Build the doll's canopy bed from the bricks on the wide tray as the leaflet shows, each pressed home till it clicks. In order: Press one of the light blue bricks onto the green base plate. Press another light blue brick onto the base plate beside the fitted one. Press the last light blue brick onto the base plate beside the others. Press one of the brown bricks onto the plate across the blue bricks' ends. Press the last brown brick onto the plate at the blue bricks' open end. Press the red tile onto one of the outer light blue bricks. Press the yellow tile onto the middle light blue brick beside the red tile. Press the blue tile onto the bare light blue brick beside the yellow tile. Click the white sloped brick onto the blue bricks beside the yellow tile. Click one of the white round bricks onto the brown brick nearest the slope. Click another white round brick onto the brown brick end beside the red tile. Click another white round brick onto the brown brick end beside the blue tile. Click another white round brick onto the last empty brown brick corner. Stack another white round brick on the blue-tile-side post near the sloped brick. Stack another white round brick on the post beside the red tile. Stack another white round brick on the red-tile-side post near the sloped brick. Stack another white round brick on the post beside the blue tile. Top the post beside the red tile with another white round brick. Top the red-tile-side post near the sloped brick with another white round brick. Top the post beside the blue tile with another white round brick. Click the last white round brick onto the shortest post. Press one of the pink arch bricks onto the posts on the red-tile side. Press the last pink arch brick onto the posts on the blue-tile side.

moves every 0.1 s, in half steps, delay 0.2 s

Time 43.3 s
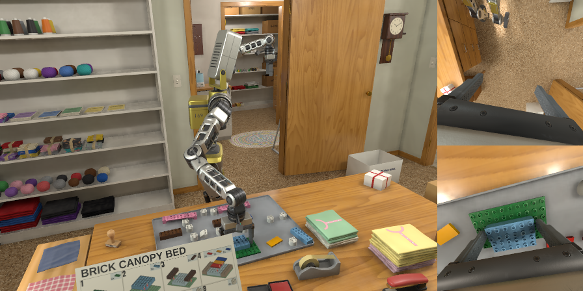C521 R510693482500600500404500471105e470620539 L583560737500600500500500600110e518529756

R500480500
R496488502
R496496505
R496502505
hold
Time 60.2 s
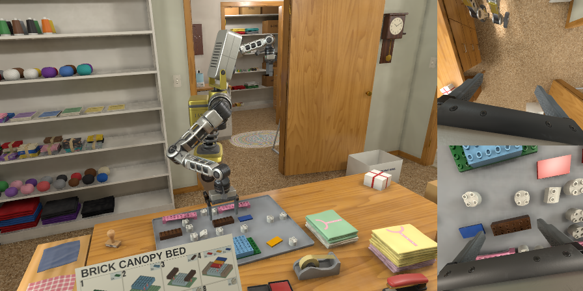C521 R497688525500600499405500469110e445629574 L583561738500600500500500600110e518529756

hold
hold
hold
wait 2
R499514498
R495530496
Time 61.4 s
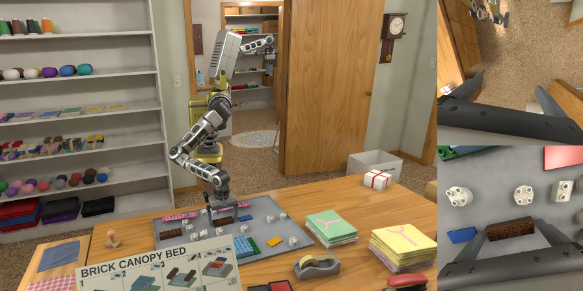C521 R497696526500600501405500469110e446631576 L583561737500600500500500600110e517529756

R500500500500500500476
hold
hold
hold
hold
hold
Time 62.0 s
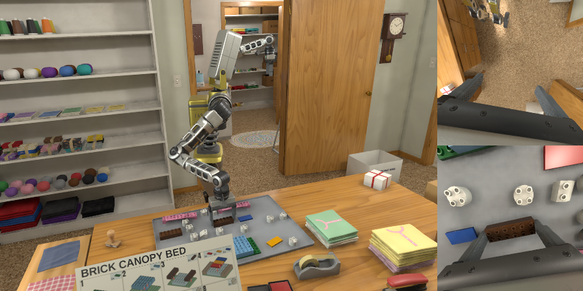C521 R496696526500600501405500469095e446631576 L583561737500600500500500600110e517529756

R502484499
R503466496500494500500
R512450485500474500500e496482475
R524444467500450500500e511490460
R539462446500430500500e527490434
R551486429500420500500e536480414
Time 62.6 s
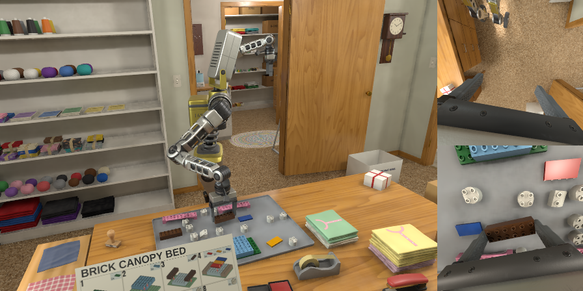C521 R498688523500600500410500456095e445629573 L583561737500600500500500600110e517529756

R556496421500416500500e543472408
R556496421499414498500e551470415
R556496421499414498500
R555498424499416498500
R554502427497418499500
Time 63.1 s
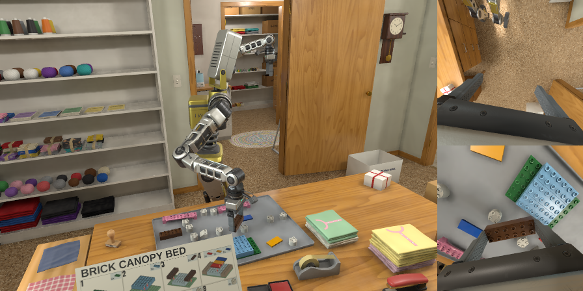C521 R511684506500600501458501409095e456623551 L583561737500600500500500600110e517529756

R550506431497426499500
R533512451500450500500
R518516473500476500500
R506512490497490499500
hold
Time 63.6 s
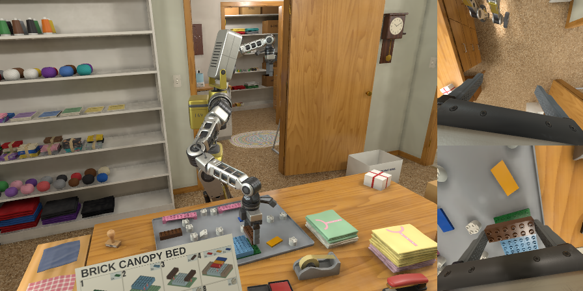C521 R524686487500600501525501403095e473616535 L583561737500600500500500600110e517529756

R498500501500500500500
hold
hold
hold
hold
R503512501
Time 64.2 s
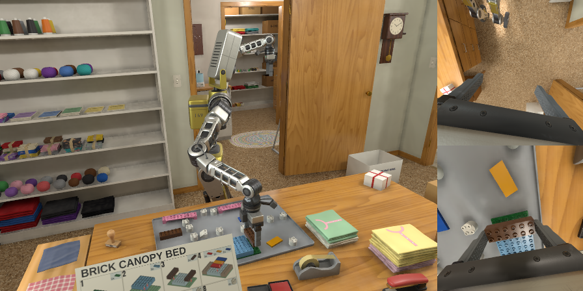C521 R525687486500600500529500404095e474616535 L583561737500600500500500600110e517529756

R503522501
R502526499
R500526500
R500516500
hold
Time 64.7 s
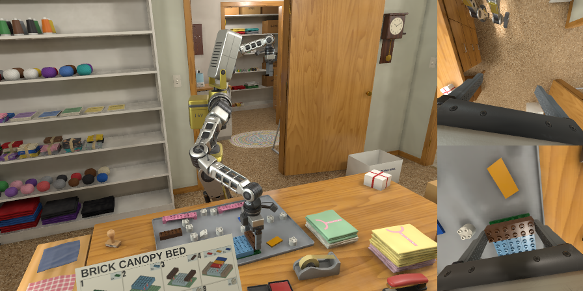C521 R525691486500600500529500404095e476617535 L583561737500600500500500600110e517529756

hold
R500506500
R500512500
R500516500
R500520500
R500522500
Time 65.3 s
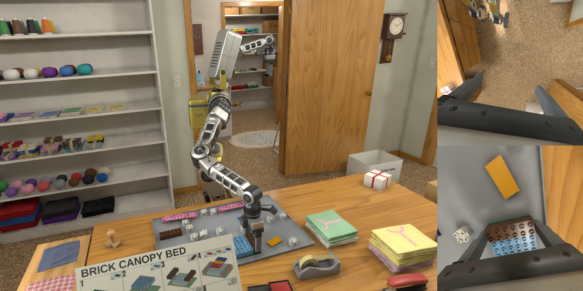C521 R525694486500600500529500404095e477618535 L583561737500600500500500600110e517529756

hold
hold
hold
hold
R497508499
R499502498e496506505
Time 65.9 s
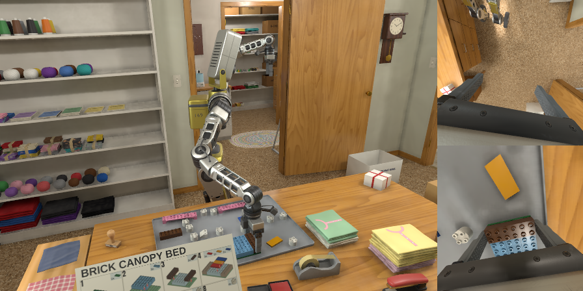C521 R526695486500600500529500404095e478618535 L583561738500600500500500600110e517529756

R500500500
R500500500500500500510
hold
hold
hold
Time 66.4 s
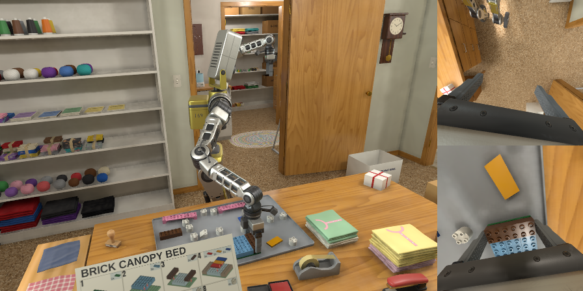C521 R525695486500600500529500404096e477619535 L583561737500600500500500600110e517529756

R500498500
R500488500
R498478501
R500474500
R500478500
R500488500
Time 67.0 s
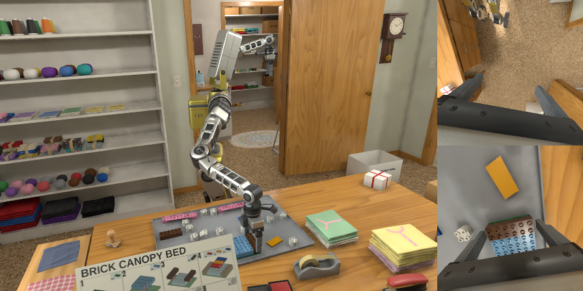C521 R525692486500600500529500404105e476618535 L583561737500600500500500600110e518529756

R499496498
hold
hold
R500500500500500500460
R499500498500500500460
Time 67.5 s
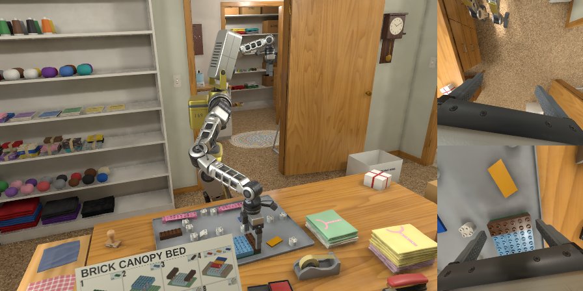C521 R525689486500600500529500404105e475617535 L583561737500600500500500600110e517529756

R499500498500500500460
R500500500500500500477
hold
hold
R500502500
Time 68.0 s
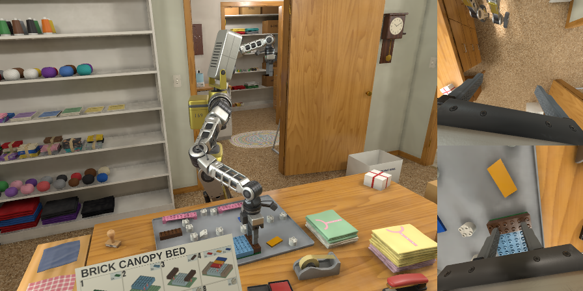C521 R525689486500600500529500404044e475616535 L583561737500600500500500600110e517529756

R500508500
R500512500
R500520500
R500528500
R500538500
R500544500
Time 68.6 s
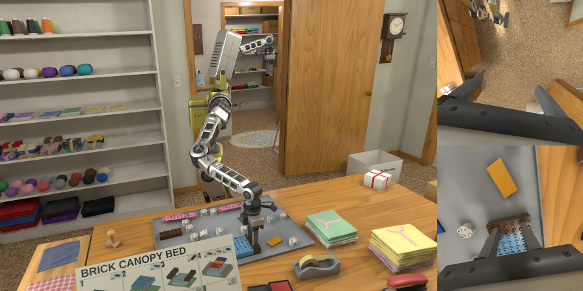C521 R525690486500600500529500404044e476617535 L583561738500600500500500600110e518529756

hold
hold
hold
R498516501
R498496501
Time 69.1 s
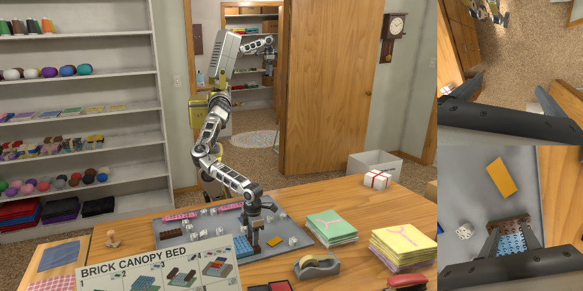C521 R525691486499600500529500404045e478617534 L583561739500600500500500600110e517529756

R495480503501506497500
R485470506499512498503
R457476513500526500503
R429488519500540500508e440510536
R410494522500548500500e431518549
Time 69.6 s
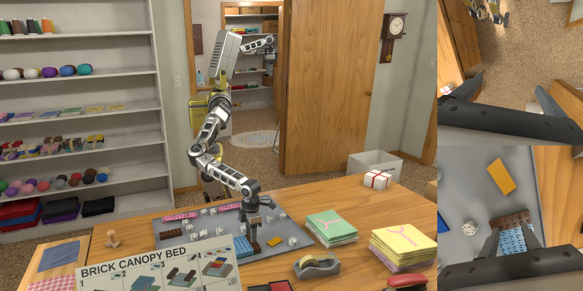C521 R523687486500600500523500403047e474616535 L583561738500600500500500600110e518529756

R405498525500550500507e439530561
R403500526500550500500e445532564
R405502525500550500508e456536568
R405502525501548502500e462528565
R406504526501548502507e462514558
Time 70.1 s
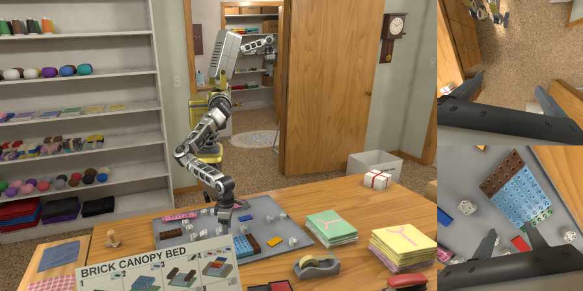C521 R498685493500600500477500403068e457621549 L583561737500600500500500600110e517529756

R405502525500550500500e463508555
R404500523500550500508e478520558
R405502525501550502500e486520555
R406504526501550502507e482510548
R405502525500550500500e479500542
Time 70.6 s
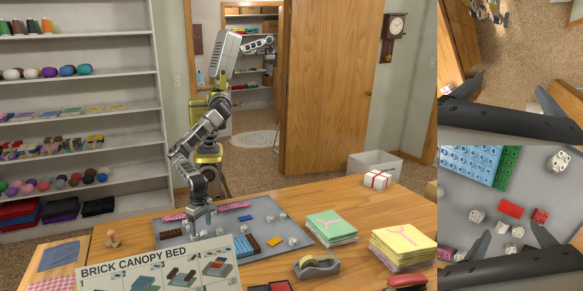C521 R471685500500600500435500424083e447627566 L583560737500600500500500600110e517529756

R405502525500548500508e482498539
R410506522500546500500
R421510521500542500505
R447514514500528500500
R472518508501512502500
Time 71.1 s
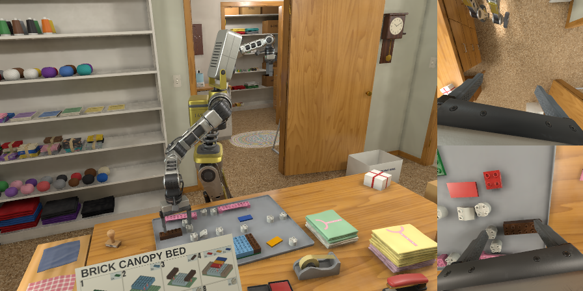C521 R446687506500600500408500461103e443628578 L583561737500600500500500600110e517529756

R490512503
R498506501
hold
hold
hold
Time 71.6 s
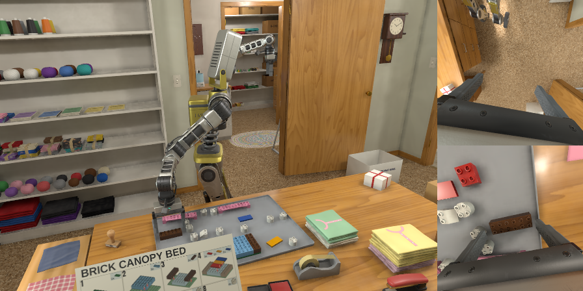C521 R440689508500600500405500470103e442628580 L583561737500600500500500600110e517529756

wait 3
R498514496
R495528496
R497532499
R498526501
R500514500
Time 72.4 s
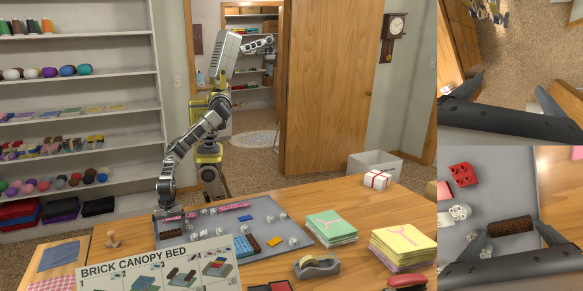C521 R440693508500600500405500470103e443629579 L583561737500600500500500600110e517529756

hold
R500502500
R500500500500500500483
R500500500
hold
hold
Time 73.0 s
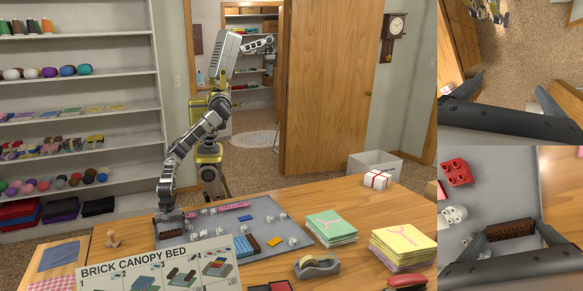C521 R440696508500600500405500470095e444629578 L583561737500600500500500600110e517529756

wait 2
R500484500e500502504
R504466498500498500500
R518450491500480500500
R537444481500458500500
R563462465500442500500
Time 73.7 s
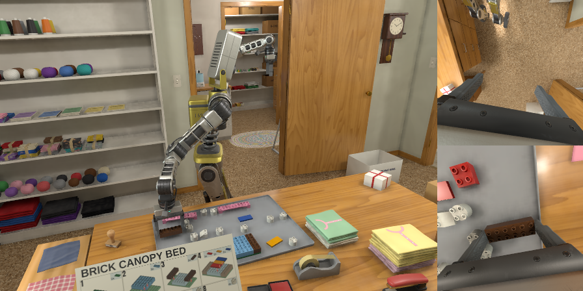C521 R440691507500600500405500467095e443629579 L583561737500600500500500600110e517529756

R582484453500432500500e515492447
R591496449500430500500
R591498450501430497500
R590498451499428498500
R589498450500428500500e539490437
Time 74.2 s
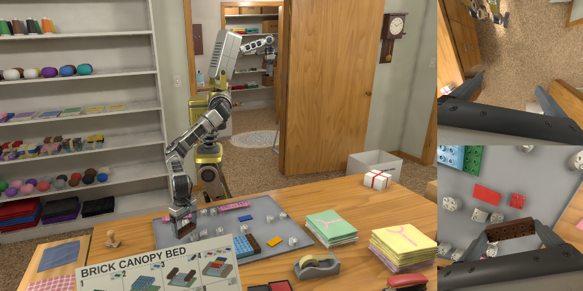C521 R460684496500600500440500420095e444625568 L583561737500600500500500600110e518529756

R591498449500430500500
R591498449500430500500
R586500453499432498500
R577504458499438498500
R552512471498460501500
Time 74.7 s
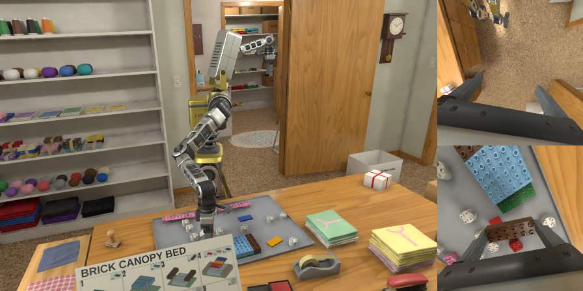C521 R485684482500600501503501400095e456621550 L583561737500600500500500600110e517529756

R527518484498480501500
R510512493
R504504498
hold
hold
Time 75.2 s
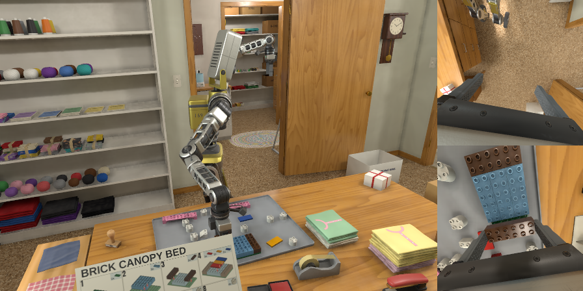C521 R495687477500600500530500404095e465619541 L583561737500600500500500600110e517529756

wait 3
R498512501
R498522501
R498528501
R500526500e513514503
hold
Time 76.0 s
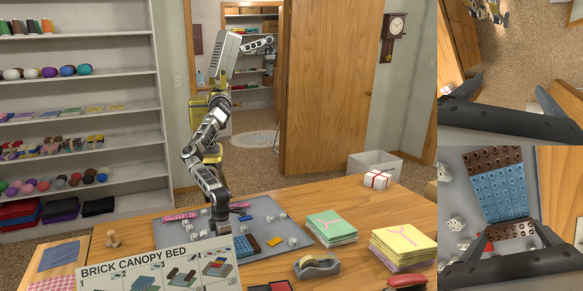C521 R495689477500600500529500404095e466620541 L583561737500600500500500600110e517529756

R501504502
R500500500500498500500
R500500500
R500500500
hold
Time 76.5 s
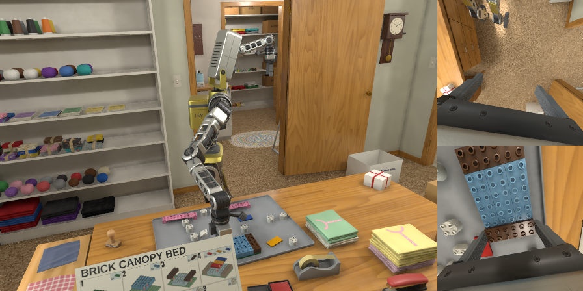C521 R495693477500600500530500405095e468622542 L583561737500600500500500600110e517529756

R500506500
R500510500
R500516500
R500520500
hold
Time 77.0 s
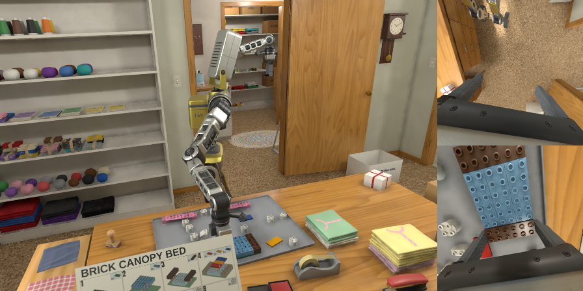C521 R495694477500600500530500405095e468622541 L583561737500600500500500600110e517529756

R500520500
hold
hold
hold
R500508500
R500502500
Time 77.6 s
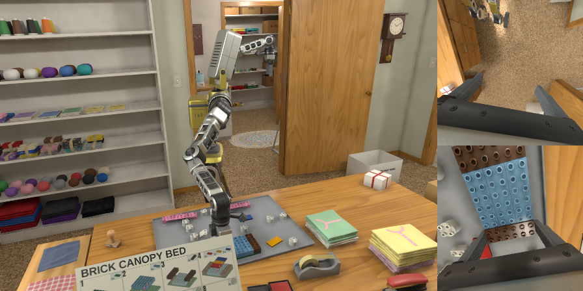C521 R495694477500600500530500405095e469622541 L583561738500600500500500600110e517529756

R500500500
R500500500502500499510
hold
R500500500
hold
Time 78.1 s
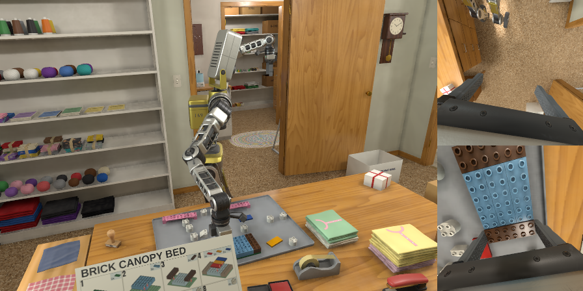C521 R495694477500600500530501405105e468622541 L583561737500600500500500600110e517529756

R500496500
R500488500
R500480500
R500478500
R500478500
R499486498
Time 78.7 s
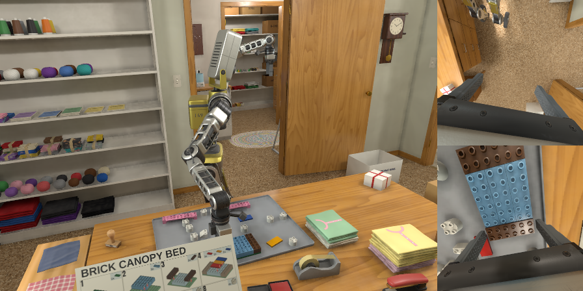C521 R495692477500600501530501405105e467621541 L583561737500600500500500600110e517529756

R496496497
hold
hold
R500500500500500500460
R500500500500500500460
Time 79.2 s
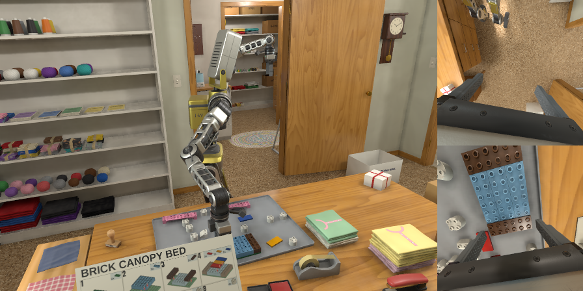C521 R494689476500600501530501405105e466620541 L583561737500600500500500600110e517529756

R500500500500500500460
R500500500500500500474
hold
hold
R500502500
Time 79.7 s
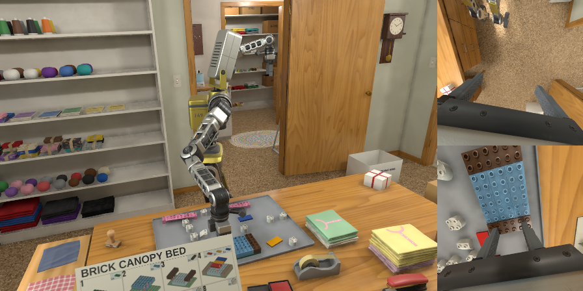C521 R494689476500600501530501405044e466620541 L583561737500600500500500600110e517529756

R500506500
R500512500
R500522500
R500528500
R500536500
R500542500
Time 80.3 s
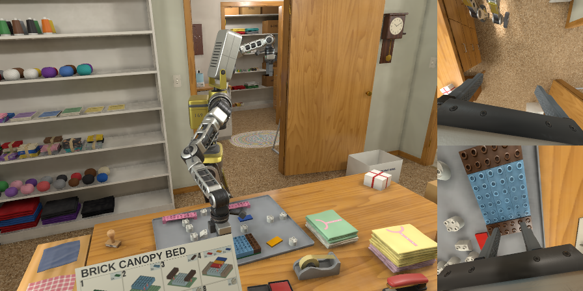C521 R494690476500600500530500405043e467620541 L583561738500600500500500600110e517529756

R500542500
hold
hold
R499516503e496512509
R499496503500502500500
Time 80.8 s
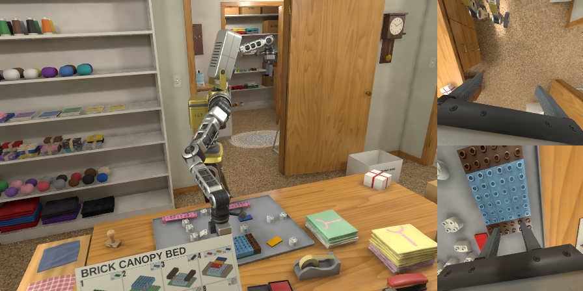C521 R495691476499600500530500405043e468620540 L583561739500600500500500600110e517529756

R499484503500510500500
R497476504499522498503
R489478513499544498500
R481484519500566500508
R474490525502576499500e479518529
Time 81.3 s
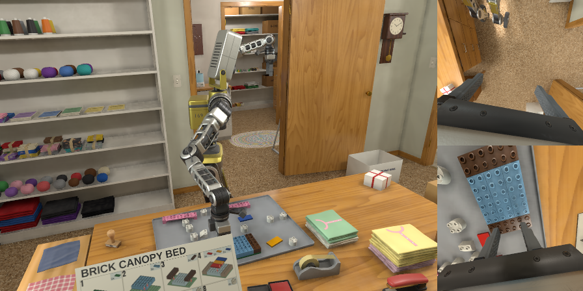C521 R494688477500600500522500402045e466620542 L583561737500600500500500600110e517529756

R473496530502580499507e480526535
R471500531500582500500e480526535
R470502529501582502508e483524536
R473502530501582502500e487524536
R473504530500582500507e490526537
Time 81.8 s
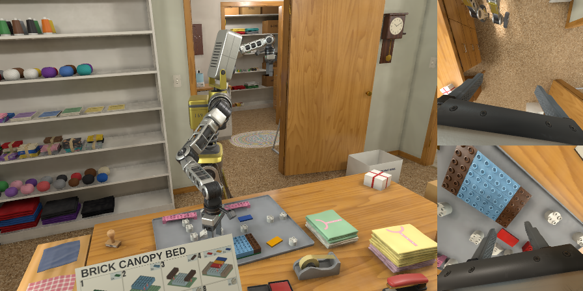C521 R488686483500600500461500408060e459625550 L583561737500600500500500600110e517529756

R474508527500578500500e493526535
R476512524500570500503e496524531
R482514518500546500500e499518523
R489516513500522500500
R496512505500508500500
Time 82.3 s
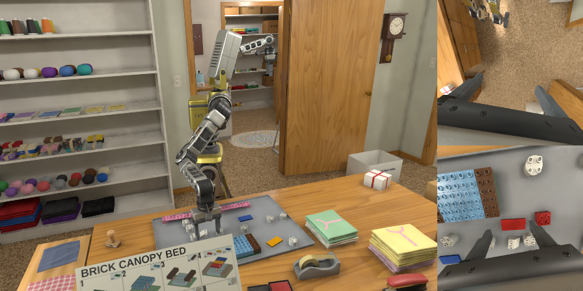C521 R481687491500600500408500460078e457632559 L583561737500600500500500600110e517529756

hold
R500500500
hold
hold
hold
hold
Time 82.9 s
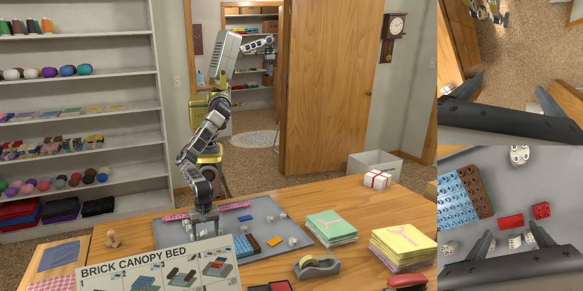C521 R479689493500600500403500475078e457634562 L583561737500600500500500600110e517529756

R500508500
R499518498
R497530499
R497534499
R498526501
R500516500
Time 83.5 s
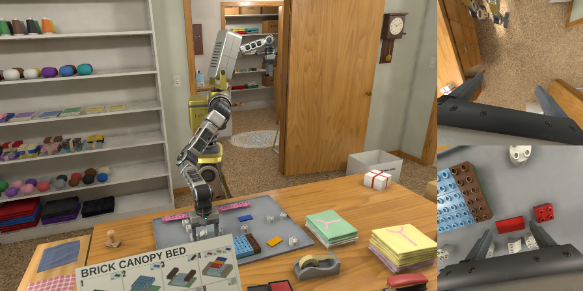C521 R478694493500600500403500475078e457634562 L583561737500600500500500600110e517529756

R500508500
hold
R500500500
R500500500500500500476
hold
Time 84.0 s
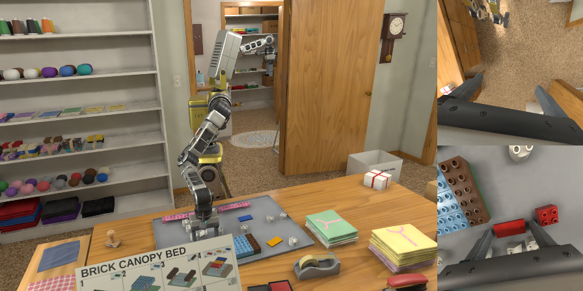C521 R478697493500600500403500475078e458635562 L583561737500600500500500600110e517529756

hold
hold
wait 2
R500486500
R502466499
R511444499e495490494
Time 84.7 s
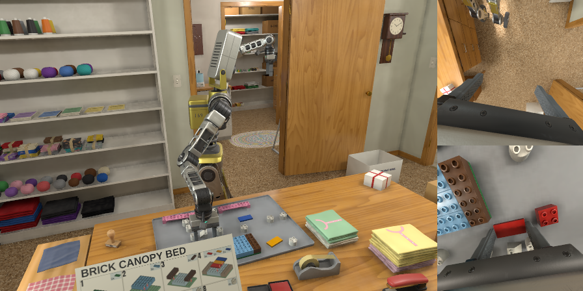C521 R478697493500600500403500475063e458635562 L583561737500600500500500600110e517529756

R527430495500498500500e502490486
R557444488500496500500
R584468484500494500500
R593486483502494499500
R587494484502496499500
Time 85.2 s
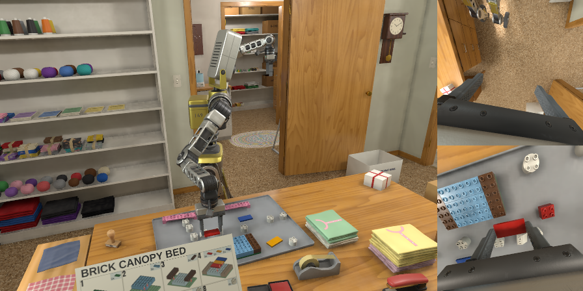C521 R487683491500600500404500473063e459633559 L583561737500600500500500600110e517529756

R560504489500498500500e523488470
R532512492e507490483
R512510498
hold
hold
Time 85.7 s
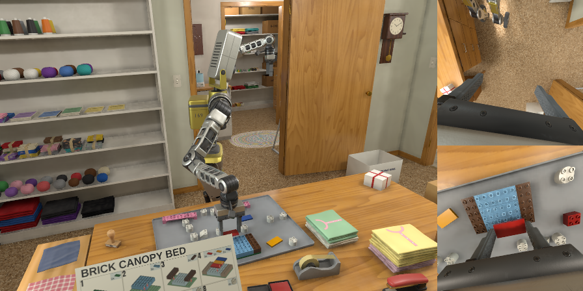C521 R504683488500600500404500471063e466631549 L583561737500600500500500600110e517529756

hold
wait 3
R498512501
R498524501500498500500
R500528500
R500526500
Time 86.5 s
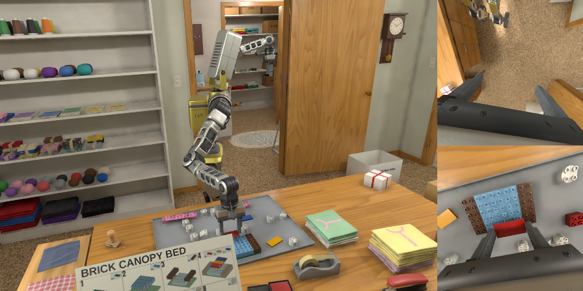C521 R504684488500600500404500471063e467631550 L583561737500600500500500600110e518529756

R500516500
hold
hold
R500504500
R500510500
R500514500
